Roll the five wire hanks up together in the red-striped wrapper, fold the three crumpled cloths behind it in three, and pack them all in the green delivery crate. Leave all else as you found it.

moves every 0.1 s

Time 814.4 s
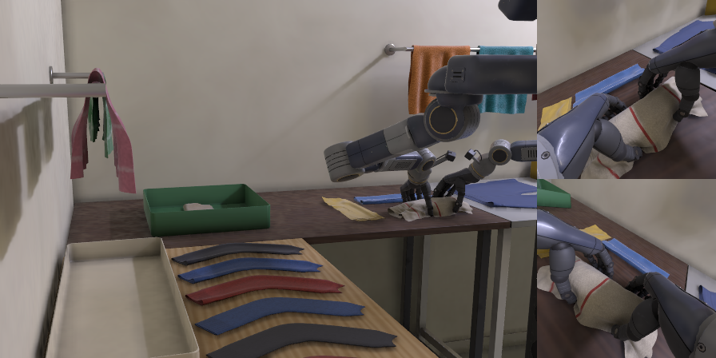C511 R644611719469594489445492583068t516507625i521590626m504591625r487588622l472589609e748558676 L624611711530595512517507402070t515494625i521409626m504409625r488412622l473410609e550561631

Rt500506500i500495500l500498500
Rt499504500i500496500m500498500 Lm500504500r500503500l500502500
Rt499502500i500497500 L500500499t500492500
Rt499502500m500499500 Lt500494500i499505500m500503500
R500500498t499501500i500498500l500499500 Lt500496500i499504500
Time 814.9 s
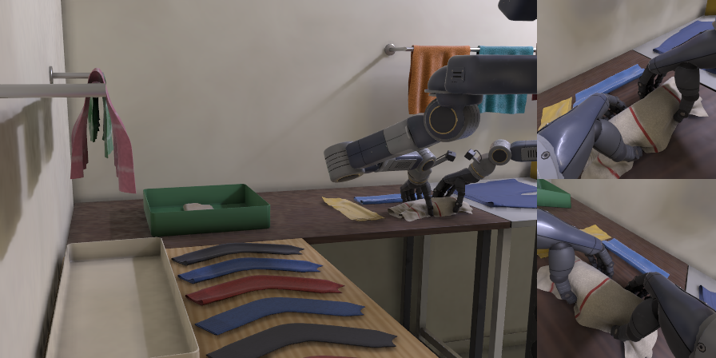C511 R644611719469594489445492583069t516506625i521589626m504590625r487587622l472587609e748558676 L624611711530594513517508402069t516494625i522410625m504410625r488414622l473413609e550561631

L500500498t500497500i499503500m500502500
Rt499501500i500499500 Lt500498500l500501500
Rt499501500 Lt499499500i500502500
Lm500501500
Rt499501500 Lt499499500i500501500
Lt499500499
hold
Rt500501500 Lr500502500
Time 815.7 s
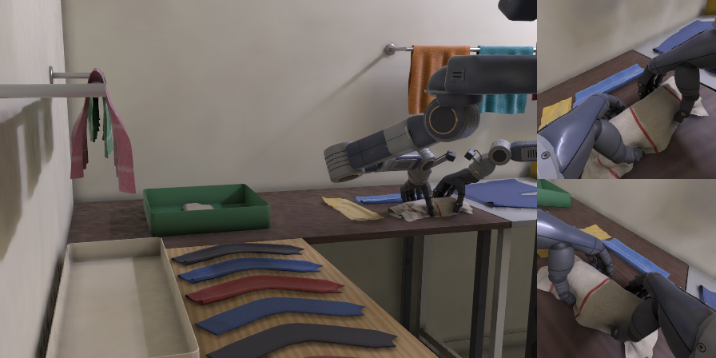C511 R644611719469594488445492583069t515505625i521589626m504590625r487586622l473586609e748559676 L624611711530595512517507402071t515496624i521410625m504410625r488414622l473414609e549561631

Lt500498500i500502500m500502500r500503500l500501500
Ll500502500
R500501499 L500500499m500502500
R500502499 L500501499
R501502499 L500502499
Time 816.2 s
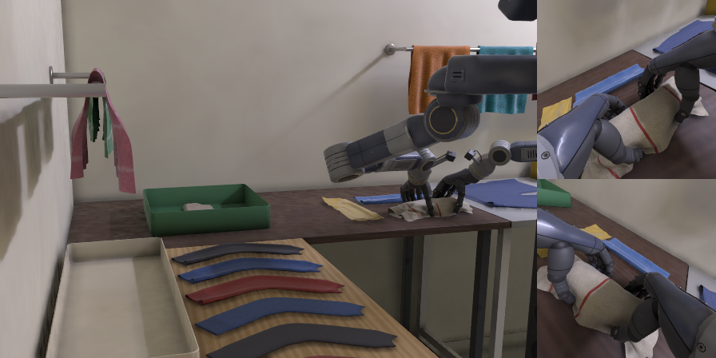C511 R644611719469594489445492583070t516504625i521589625m504590625r487586621l473586609e748559676 L624611711530595512517507402070t516496624i522411625m504411625r488416622l473416609e549561631

hold
R500501499t499501500
hold
hold
Rt500506500i499497500 Lt499493500i499505500m500503500
Rt500511500i499494500m500498500 Lt500488501i499507501m500504500
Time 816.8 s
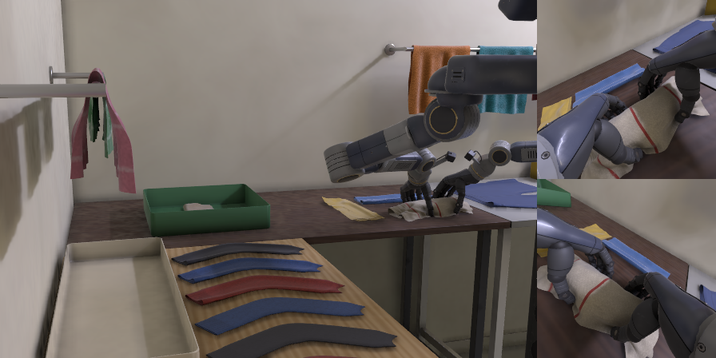C511 R644611719469594488445492583070t516504624i521589625m504590625r487586621l473586609e748559676 L624611711530595513517508402071t516496624i522410625m504411625r488416622l473416609e550562631

Rt500514500i499492500m500497500r500498500 Lt500484500i499509501m500505500r500502500
Rt500514500
Ri500491500m500496499r500497500
Rt500514499
Rl500499500
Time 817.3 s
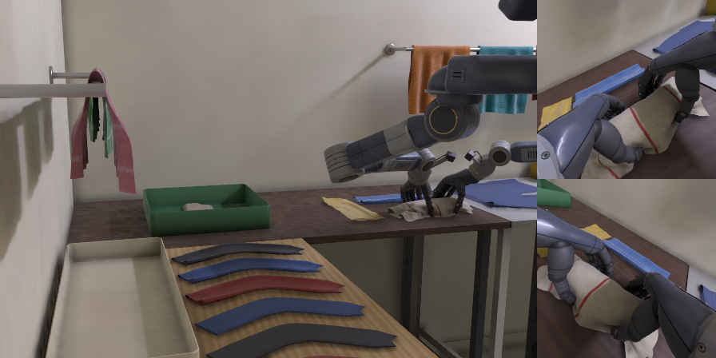C511 R644611719469594489445492583068t516506625i521589625m503589625r487586622l473586609e748559676 L624611711530594513517508402069t516495624i521411626m504412625r487415622l473416609e550562631

hold
Rt500515499i499491500r500496500l500499500
Rm501496500
hold
Ri500490500
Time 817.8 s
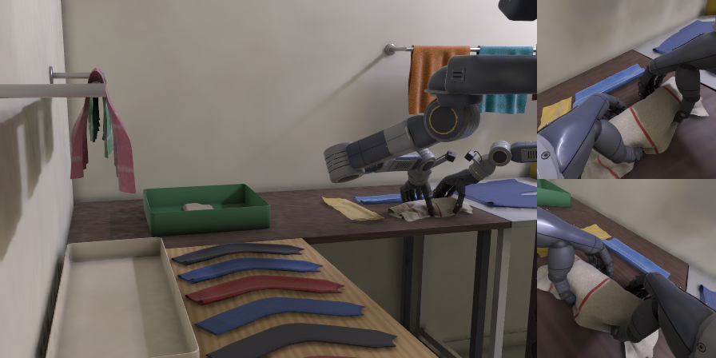C511 R644611719469594489445492583067t516506624i521589625m504588625r487585622l473584609e748559676 L624611711530594513517508402069t516495624i521410626m504412625r487415622l473416609e550562631

Rm500496500l500499500
Rt499512499i500490500m500495500r500495500l500496500 Lt500489499i500510499m500505499r500504500l500503500
Lr500504500
Rm500496500l500497500 Lm500504500l499503500
Ri499489500r500497500 Lt499488499i500510500m500504500r500502500l499502500
Rt500513499 Lr500502500
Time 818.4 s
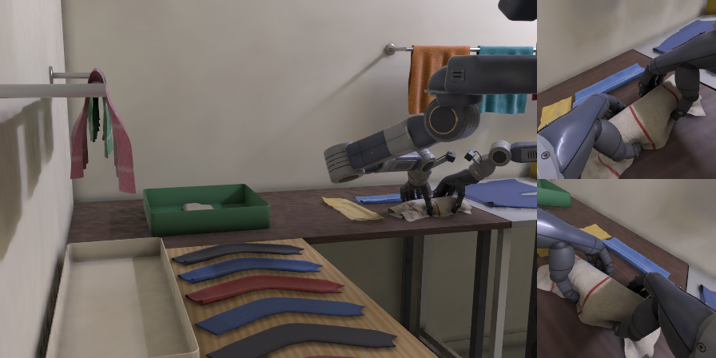C511 R644611719469594489445492583056t516512624i521585625m504583625r487580622l473580609e748559676 L624611711530594513517507402057t516488624i521414625m504417625r488421622l473419609e550562631

Li499511500m500505500l500501500
R500499499i500490499 L500499499
R500497499 L500497499
R500495499l500499500 L500496499
R500495499i499490499m500496499r500497500e501493503 L500495499l500501500
R501495499t500514498 L500495499t500487498r500502500
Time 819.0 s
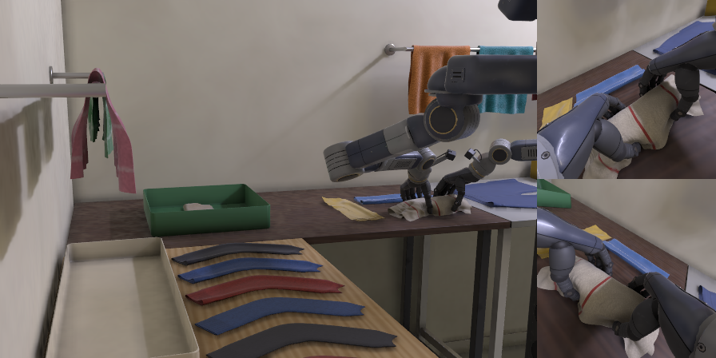C511 R644610719469594488445492583054t516513624i521582625m504582625r487579622l473579609e748558676 L624610711530595512517507402055t516488625i521417626m504418626r487422622l472421609e549561631

R501495499i499491500l500499500 L500495499t500487498i500509499m501505499r500503500l500501500
R500493500t499509499i500494500m500497500r501496500l500498500 L500494499t500489499m500505499r500504500l500503500
R500491500t499506500r501496500l500497500 L500492499t499494500r500504500
R500489500t499506500i500496500m500497501r500495500l499497500 L500489499t499493500i500506500m500505500r500504500l500504500e498492503
R500487499t499507499i500495499m500497500r500495500l499497500 L500487499t500492499i500506500m500504500r500504500l500503500e498490504
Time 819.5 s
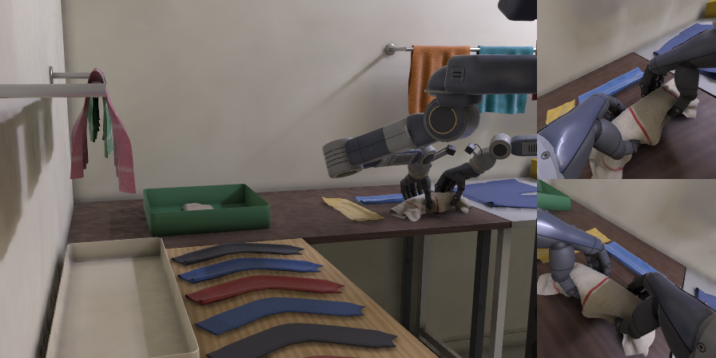C511 R644606719469594488445492583041t516520624i521576625m504578625r487574622l472576609e749555677 L624606711530595512517507402041t516480624i521423625m504424625r487427622l472425609e549559632

R500487498t500509499i500494500m500496500l500497500 L500487499t500490498i500508499m500504499r500504500l500503500
R500488499t500509498i500493499m500496499r500497500l500497500 L501487499t500489498i500509499m500505500r500504500l500504500
R500488499t500509498i500493499m500496499r500497500l500497500 L501488499i500508499m500504500r500504500
R500488499t500508499i500494499m500496500r500496500l500496500 L500489499t500494499i500505499m500504500r500504500l500504500
R500491499m500497500 L500492499t500495499i500504499m500504499r500504500l500504500
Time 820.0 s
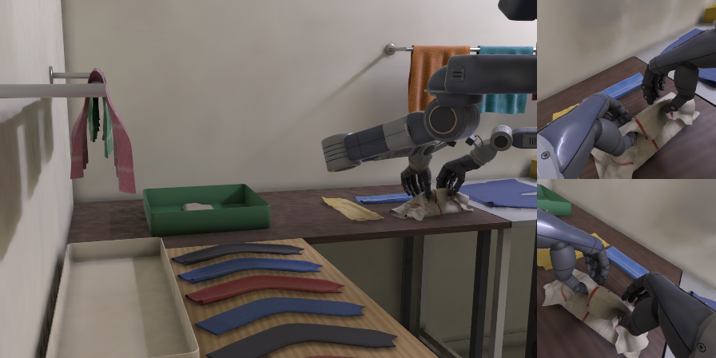C511 R644599719469594489445492583021t516533622i521566624m504571624r488569622l472570609e750552678 L624599711530595512517507402020t516467622i521434624m504431625r487433622l472431609e548555633

Rt500504500i500497500m500497500r500497500l500497500 L500496499i500504500m500504500r500504500l500504500
Rt500504499i500497500m500496500r500496500l500496500 Lt500496500m500503500l500503500
Rt500502500i500497500 Lt500497500i500503500m500503500r500503500l500503500
Rt499493502i500503501m500500501 Lt499504503i500501501m500503501r500506500l500505500
R500500499t499496503i500499502m500497501r500494500l500494500 Lt499504503i500501501m500503501r500506500l500505500
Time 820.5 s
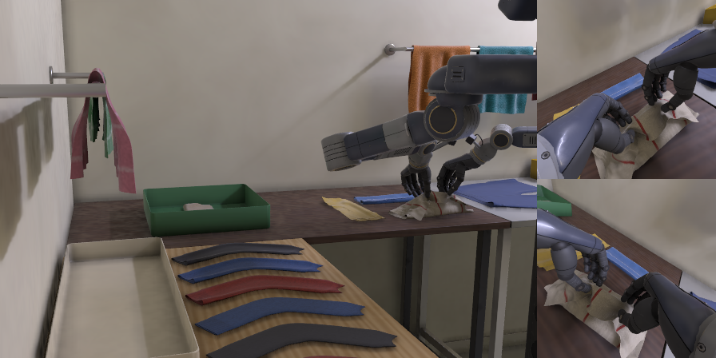C511 R644599719469594488445492583019t515533623i521565625m504568625r488564622l473566609e750552678 L624599711530595512517507402014t515466623i521438625m504436625r487440622l473437609e548555633

R500499499i500498501m500496501 Lt499502502i500502501m500504501r500506499l500505500
Rt500502501i500495500m500495500r500494499l500494500 Lt500496500i500504500m500505500r500506499l500505500
Rt500505500i500494500m500494500r500494499l500494500 Lt500495500i500504500m500505500r500506500l500505500
Rt500505500i500495500m500494500r500494500l500494500 Lt500495500i500505500m500506500l500505500
Rt500505500i500494500m500494500l500494500 Lt500496500i500504500m500505500r500505500l500505500
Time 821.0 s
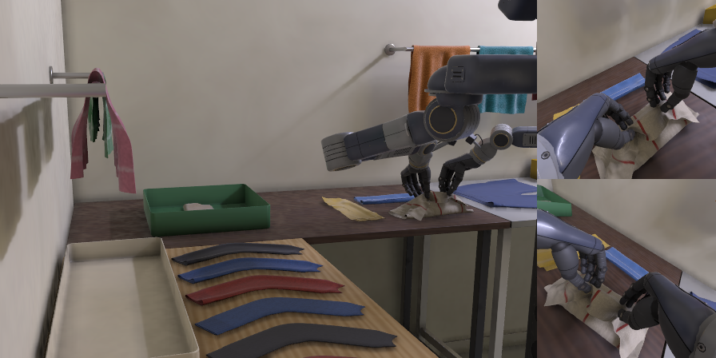C511 R644599719469594488445492583008t515536625i521558626m504560626r487555622l472557610e750552678 L624599711530595512517507402005t515462625i521442625m504443626r487448622l472444609e548555633

Rt500505500i500494500m500494500r500495500l500494500 Lt500495500i500505500m500506500r500506500l500505500
Rt500505500i500494500m500494500r500494500l500494500 Lt500495500i500505500m500506500l500505500
Rt500506500i500493499m500494500 Lt500494500i500505500m500506500
Rt500507499i500493498m500494499r500497500 Lt500494499i500507499m500506499
Rm500494499 Li500505499m500502499
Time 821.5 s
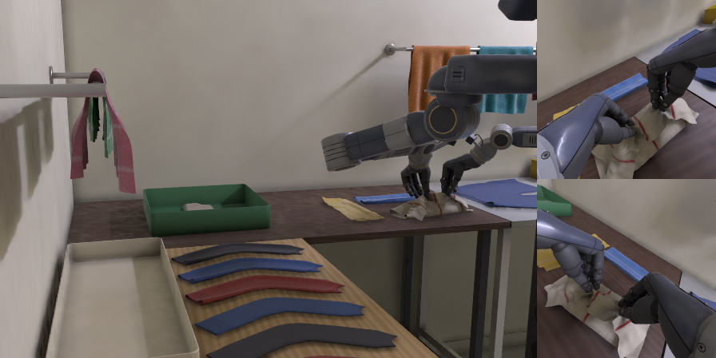C511 R644599719469594488445492583000t515540626i521550626m504551626r487548622l472549610e750552678 L624599711530595512517507402000t515460626i522447627m504451626r487453622l472451609e548555633

Rt501507497m500498498 Lt500490497i499507498m501504498
Rt501512496i499494498m500497498 Lt501484495i499509497m501505498
Rt502517494i499492497m500496498 Lt501482493i499510496m501505497
R501500497 L501499497t501482494
R501499494501500500500m501495498 L501499494501500500500m500505497
R502499492 L501499492502500501500
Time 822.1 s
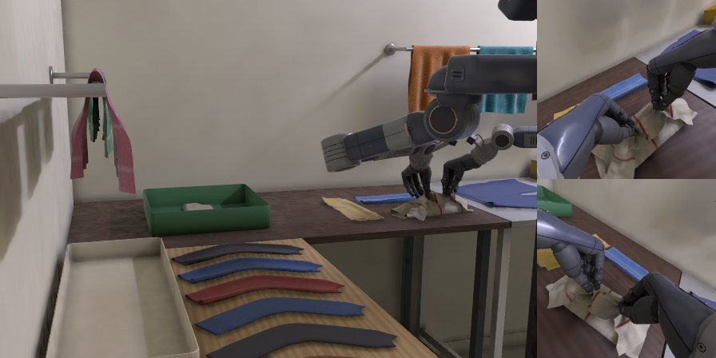C511 R644599718469594489445491583000t515542625i522549625m504552626r487547622l472549610e750552677 L624599709530594513517508402000t516459626i522446627m504450626r487454622l473451609e548555633

R502499491501500500500 L501499492
R502500491501500501500 L502499492501500500500i498512496
R502500492502500501500 L502499493501500500500
R502501492 L502500493502500501500
R502502492502500500500 L502502492502500501500
